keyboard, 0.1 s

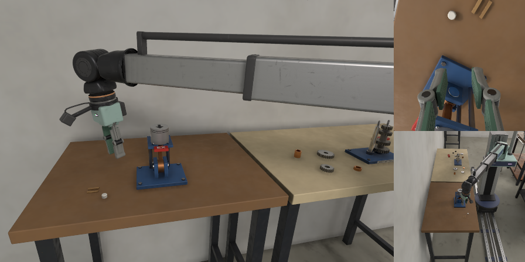R -216 277 584, 11 99 4, -70 5 71, 31. Camera 399, 1 35 94, 100 -3 0

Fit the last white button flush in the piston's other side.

> a4 f7 s8 k5 q6 j2
